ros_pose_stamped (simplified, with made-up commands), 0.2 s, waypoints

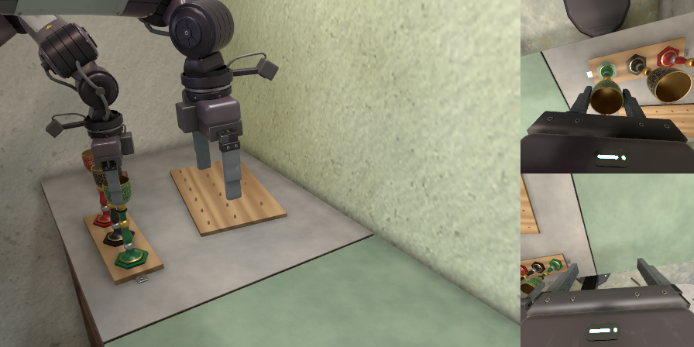R 527 -264 1111, 0 0 -100, 0 -100 0, 110. L 414 20 994, 0 0 -100, 23 97 0, 56. Base. Camera 320 -886 1406, 37 83 -42, 90 -43 -6
right_pose: {position: {x: 0.5267, y: -0.2642, z: 1.1111}, orientation: {x: 1.000, y: 0.000, z: -0.001, w: 0.000}}
right_gripper: {position: 0.1100}
left_pose: {position: {x: 0.4139, y: 0.0200, z: 0.9939}, orientation: {x: 0.117, y: 0.993, z: 0.000, w: 0.000}}
left_gripper: {position: 0.0556}
base: {forward: 0.0000, left: 0.0000, turn_left: 0.000}

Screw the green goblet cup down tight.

right_pose: {position: {x: 0.5266, y: -0.2642, z: 1.1111}, orientation: {x: 1.000, y: 0.000, z: -0.001, w: 0.000}}
left_pose: {position: {x: 0.4140, y: 0.0201, z: 0.9939}, orientation: {x: 0.117, y: 0.993, z: 0.000, w: 0.001}}
left_gripper: {position: 0.0463}
base: {forward: 0.0000, left: -0.0001, turn_left: 0.000}
